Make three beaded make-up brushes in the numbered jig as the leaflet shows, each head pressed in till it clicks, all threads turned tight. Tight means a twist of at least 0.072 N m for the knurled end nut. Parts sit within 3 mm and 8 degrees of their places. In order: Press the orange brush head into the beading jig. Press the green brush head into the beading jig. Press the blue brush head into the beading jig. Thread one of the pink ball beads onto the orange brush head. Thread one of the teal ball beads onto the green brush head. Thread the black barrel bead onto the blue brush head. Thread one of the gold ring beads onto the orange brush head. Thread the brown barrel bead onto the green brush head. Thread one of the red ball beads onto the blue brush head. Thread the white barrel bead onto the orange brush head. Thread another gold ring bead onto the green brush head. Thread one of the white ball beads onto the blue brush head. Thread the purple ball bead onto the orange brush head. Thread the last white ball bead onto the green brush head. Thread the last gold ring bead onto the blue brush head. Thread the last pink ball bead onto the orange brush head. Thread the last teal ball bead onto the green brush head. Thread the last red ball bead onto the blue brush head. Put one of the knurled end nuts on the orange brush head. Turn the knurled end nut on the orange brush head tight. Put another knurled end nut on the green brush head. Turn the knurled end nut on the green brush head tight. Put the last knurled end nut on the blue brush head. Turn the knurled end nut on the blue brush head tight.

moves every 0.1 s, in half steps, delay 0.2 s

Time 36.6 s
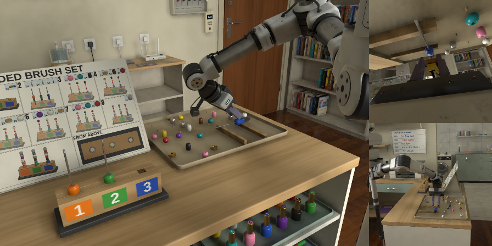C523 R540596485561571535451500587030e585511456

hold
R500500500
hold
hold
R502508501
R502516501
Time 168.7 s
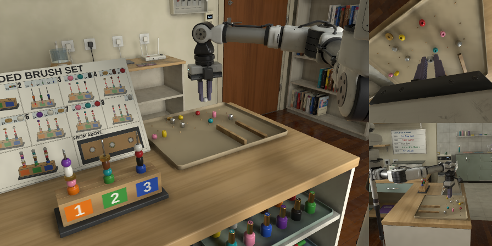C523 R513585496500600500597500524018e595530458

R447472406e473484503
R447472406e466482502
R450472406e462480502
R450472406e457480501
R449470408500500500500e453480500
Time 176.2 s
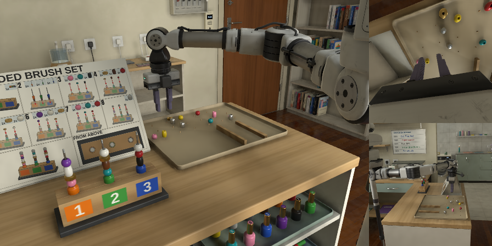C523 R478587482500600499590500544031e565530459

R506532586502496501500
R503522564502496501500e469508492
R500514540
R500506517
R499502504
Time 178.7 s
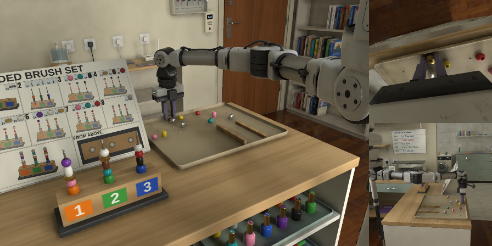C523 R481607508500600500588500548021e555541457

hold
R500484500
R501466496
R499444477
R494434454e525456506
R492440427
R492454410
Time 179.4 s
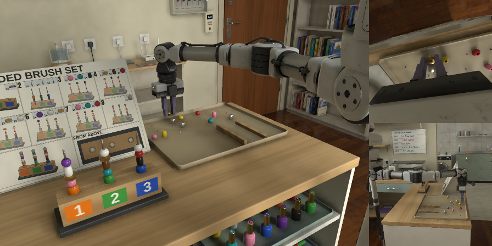C523 R481603507500600500588500548021e557538457

R491464401498500499500
R489464400
R487464399e513474499
R489464397
R490464398
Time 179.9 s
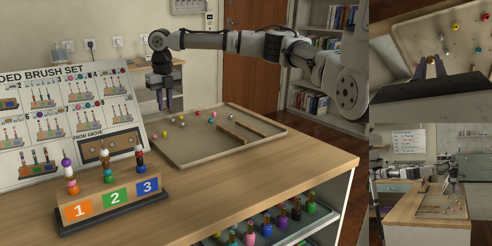C523 R479589486500600501588500548021e566531459

R489462400
R487462399500500500500e489474495
R487462399e483470493
R487462399e479472492
R489462400e474476491
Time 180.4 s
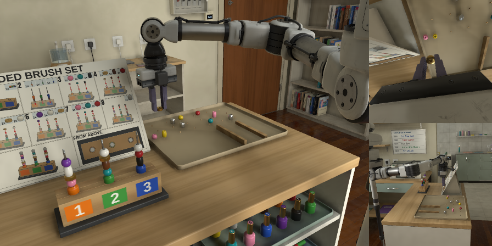C523 R476577457500600500588500548021e566525458

R489462400e468476489
R489464400e467476488
R487464399e459474485
R487468399e456476482
R486472398e453476480
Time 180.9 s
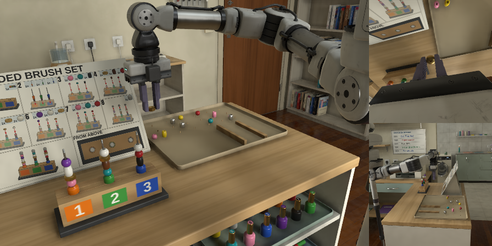C523 R473568433500600500588500548021e559517455

R487478396500500500500e449480478
R488486402e449480475
R488492412
R490496436
R492500460
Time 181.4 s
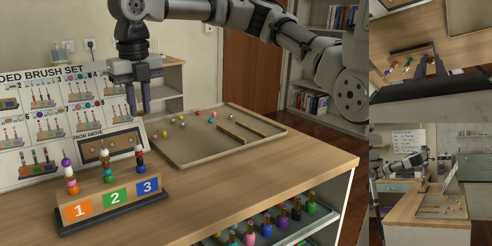C523 R470561406500600500588500548021e547511450

R496500482
R499500494
hold
hold
hold
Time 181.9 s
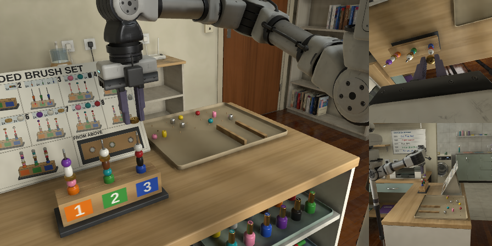C523 R468560394500600500588500548021e541510447

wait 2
R502512497
R502526494
R501532496
R501532498
R501532498
R500532500
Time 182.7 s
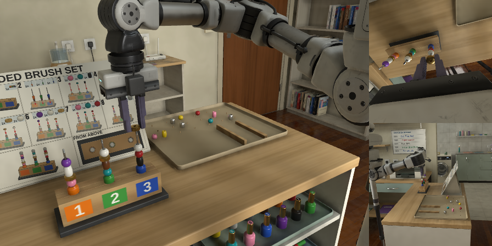C523 R469565393500600500588500548021e540512447

R500530500e500508503
R500526500
R500514500
R500506500
hold
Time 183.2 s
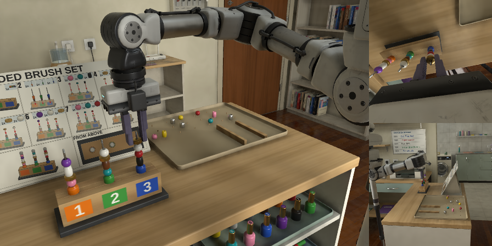C523 R469572393500600500588500548021e540515448

hold
R500500500500500500510
hold
hold
hold
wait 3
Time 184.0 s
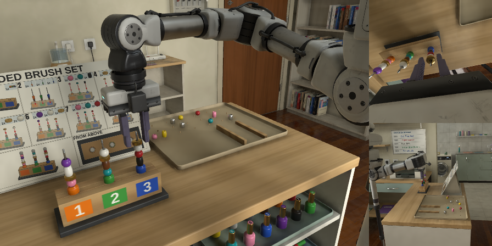C523 R469573393500600500588500548031e540516448

hold
R500484500
R500464503
R502444514502494501500
R504438528500488503500
R504452545500478503500e533484509
R505476561502468504497
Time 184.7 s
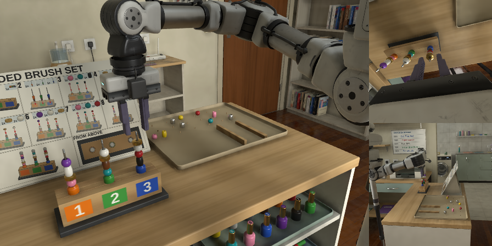C523 R469564395500600500586500551031e541513448

R503498570504464505500
R504512572502464507500
R502522571502462507500
R502530568502462507500
R500538567504462505500e537534517
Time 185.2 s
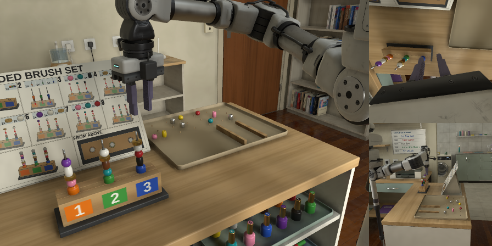C523 R470561412494600501568504573028e551515453

R499542566504464505500e538532516
R500544564502464507500e535536513
R498544563502462507500e533538512
R500544564502462507500
R498544563502462507500
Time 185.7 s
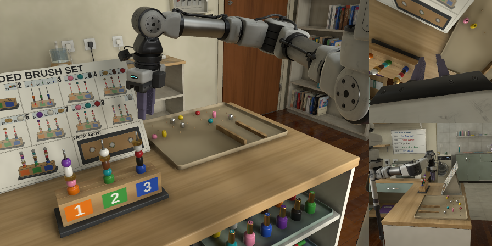C523 R470571429487599500539505592028e561525457

R500544564502462507500
R498542563504462505500
R500542564504464505500e525528503
R498542563502464507500e520526503
R500542564502462507500
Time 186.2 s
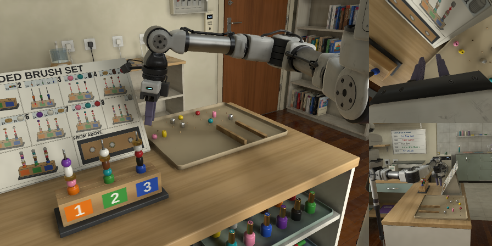C523 R469583446481598497505504600028e569535459

R499542562502462507500
R499540559501464506500
R501536553501468506500
R500526540502478504500
R499516524502486504500
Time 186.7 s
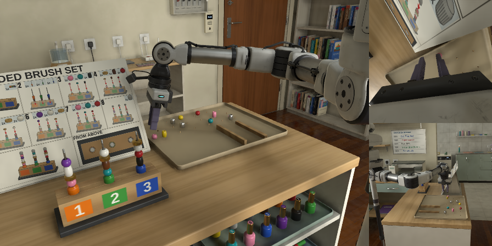C523 R469594462477597492472502596028e572544460

R500508510
R500502503
hold
hold
hold
hold
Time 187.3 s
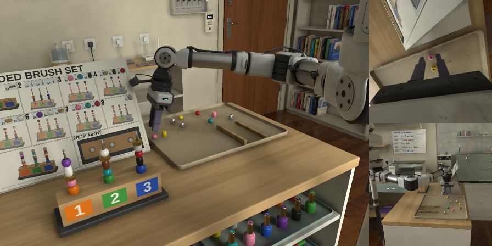C523 R469597466475596490464500593028e573547460

hold
R497510500e497494500
R497520500e496504499
R497532500e497516498
R500540500e500522497
R500532500e501514498
hold
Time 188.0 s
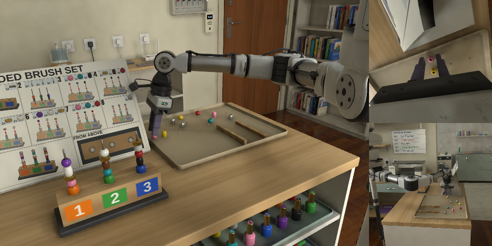C523 R468602466476597490464500593028e572548459

R500502500
R500500500500500500485
hold
hold
hold
hold
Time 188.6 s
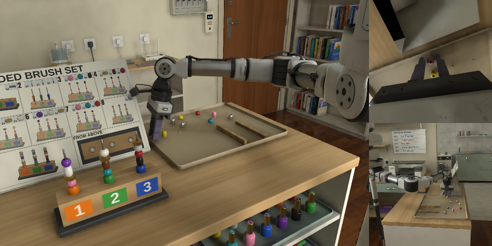C523 R468605466476596490464500593028e572550459

hold
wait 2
R500484500
R500464497
R499438482500504500500
R497424460500508500500e502458504
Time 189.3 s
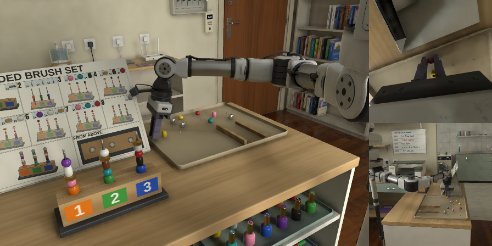C523 R468605466476596490464500593018e572549459

R495422439501512498500
R491428424501516498500
R488434415500518500500
R491436414500518500500
R491436414500516500500e478454496
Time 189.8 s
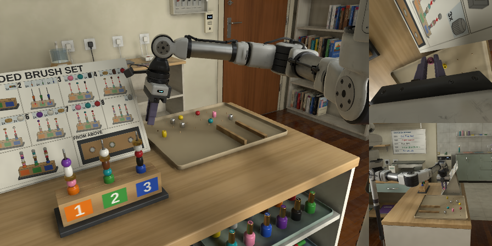C523 R468588457475597493471500596018e572540460

R490436413499518502500
R485440412499518502500
R480444409500518500500
R473452408500518500500
R467460406500520500500e432456477
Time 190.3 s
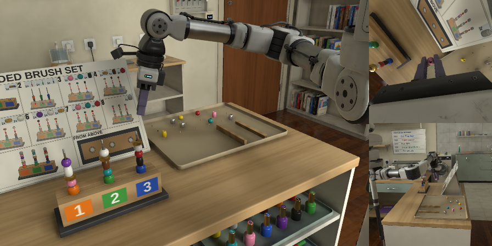C523 R465569432474596497488500599018e565529459

R458470405499520502500e429456472
R453478406499520502500
R447490406499518502500
R443496409502518501500
R440498409502518501500e413476446
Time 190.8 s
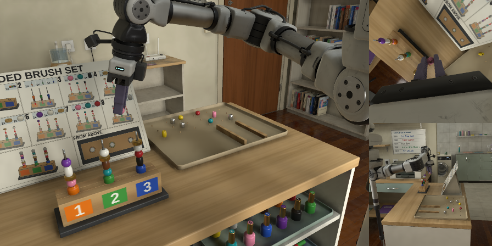C523 R456559407474597502506500600018e547518452

R442498410499518502500e418480442
R446498415499516502500e424486442
R451500424500514503500e433490443
R463500443500510503500
R477500463499508502500
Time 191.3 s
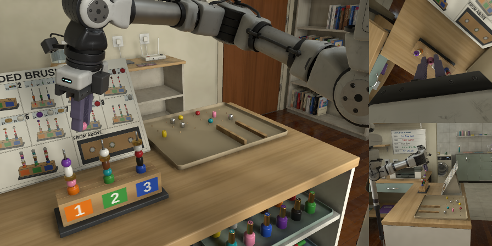C523 R441559384476597506522500597018e524513437

R489500485
hold
R500500500
hold
hold
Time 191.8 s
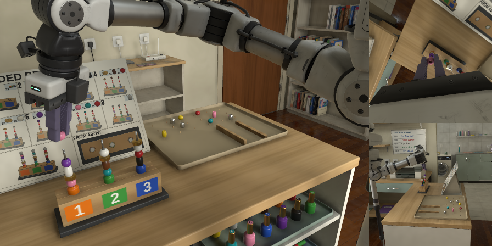C523 R436559375475597507528500596018e517513430

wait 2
R499512502
R496524502
R497532500
R500532500
R502528501
R499522502
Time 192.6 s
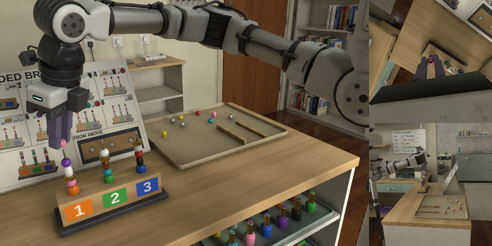C523 R435564375475597507528500596018e517515431

R500518500e500500500
R500516500
R500510500
hold
hold
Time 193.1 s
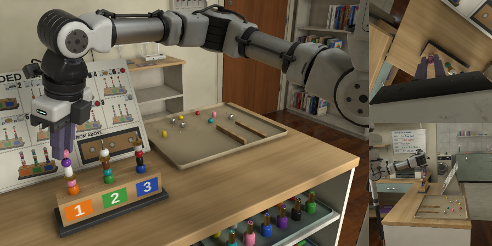C523 R436569375475597507528500596018e517517432

R500500500500500500510
hold
hold
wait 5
R500484500
R504466505
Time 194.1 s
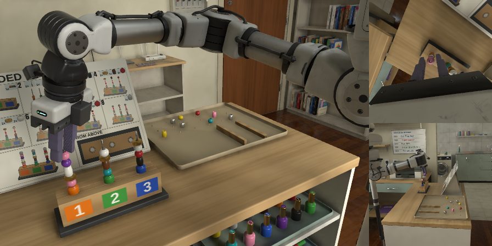C523 R436569375475597507528500596028e517517432

R521452528500506500500
R541450555498512499500
R554468579496516495500e564482547
R561490589496518495500
R565500595496520495500
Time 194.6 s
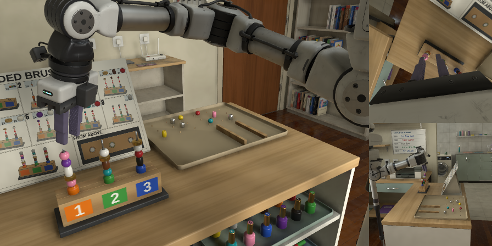C523 R440561381476597508532501595028e522514435

R566502593496520495500e582506550
R566504593496520495500e584504544
R566508593496518495500e583508539
R566514593496518495500e583516536
R564518592496520495500e582518530
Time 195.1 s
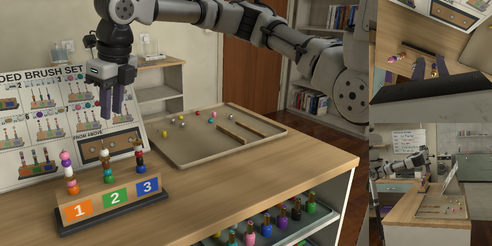C523 R454559403480598508546502589028e542514449

R564524592496520495500e581516525
R562530591496520495500
R562536588496520495500
R562540588496520495500
R562542588496520495500e568522508
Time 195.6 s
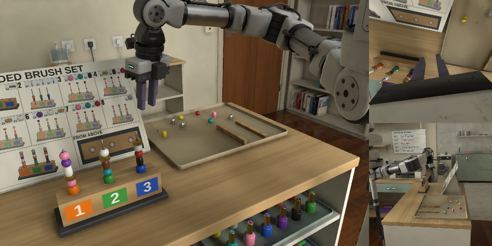C523 R472564430486599507563503578028e564518457

R560542587496518495500e564520505
R562542585496518495500e563520502
R560542587496520495500
R560542587496520495500
R560542587496518495500
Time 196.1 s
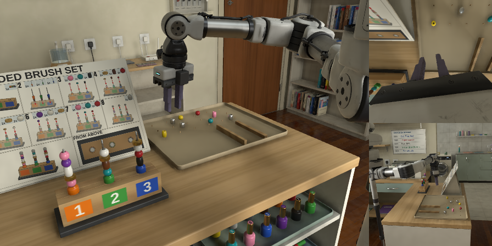C523 R488575452491599505575503566028e583525459

R562542585496520495500e545522496
R560542587498520496500e539514494
R559542585498520496500e531516495
R560540584495520496500e525520496
R557538581497518498500e520516497
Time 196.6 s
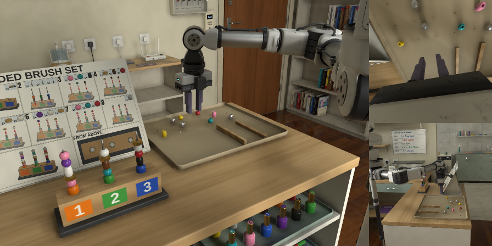C523 R502586473496600503585502553028e595531458

R553536574498516496500
R537526554500512497500
R524516535498508499500
R511506515
hold
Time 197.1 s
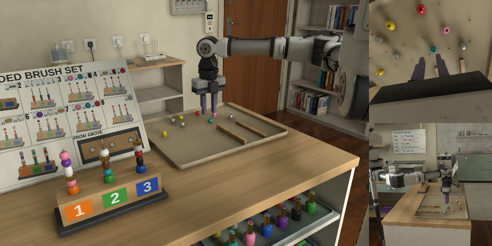C523 R517597495500600500593500538028e600536458

R500500500
hold
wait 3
R497510500
R496522499
R497536500
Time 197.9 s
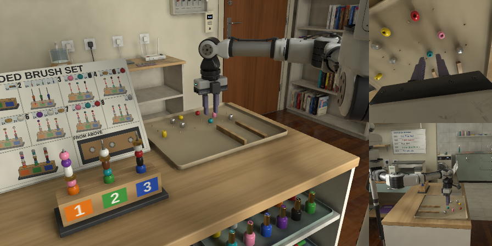C523 R519598497500600500593500536028e600537458

R499540502
R499528502
R500512500
hold
hold
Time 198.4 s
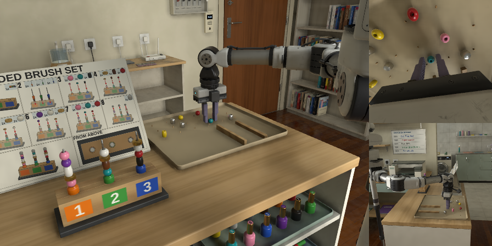C523 R518605497500600500593500536028e599541458

R500500500500500500485
hold
hold
hold
hold
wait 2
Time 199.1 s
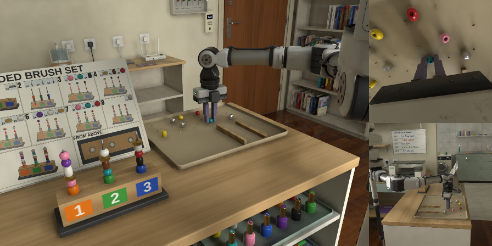C523 R518606497500600500593500536018e600542458

hold
R500484500e503484500
R498466496
R487444478
R476432455
R463440433501500498500e489466502
R453454418e483470503
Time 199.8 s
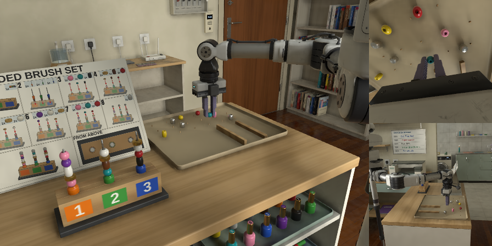C523 R517597494500600500593500536018e600538458

R448464409500500500500e475474504
R449464408
R449462410
R449462410
R448462409e455478504
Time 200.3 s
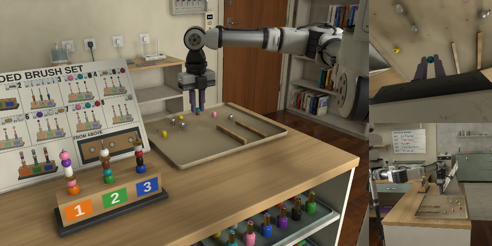C523 R505585472500600500593500536018e595530458

R448462409e449472502
R449462410500500500500e446470500
R450464409
R448462409
R448462409
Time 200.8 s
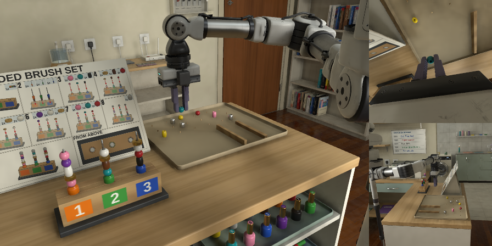C523 R491575448500600500593500536018e582524459

R449462410e429470488
R449462410500500503500e429466482
R446466408e424470479
R444470407e419476475
R443476409e415478470
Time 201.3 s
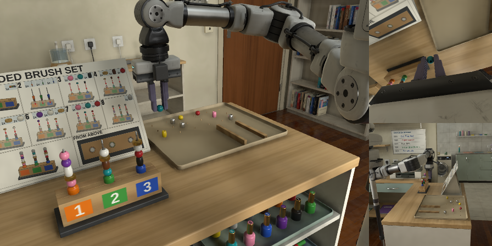C523 R478565424500600500593500536018e564517456

R443480409e416482466
R440486409e415486460
R438490409e414488454
R441496415e420494454
R447498424e432494455
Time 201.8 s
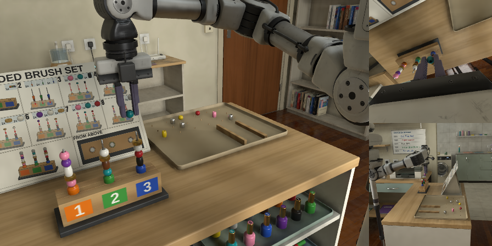C523 R465559402500600500593500536018e542511448

R460500443
R474500464
R490500483
hold
R500500500
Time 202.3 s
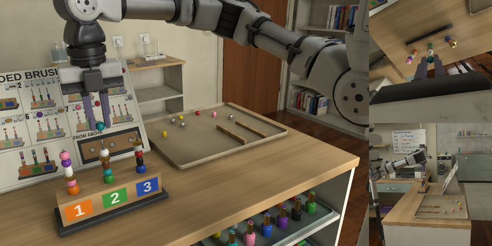C523 R453559385501600500593499536018e526510437

hold
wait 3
R500512500
R498524499
R498530499
R498530499
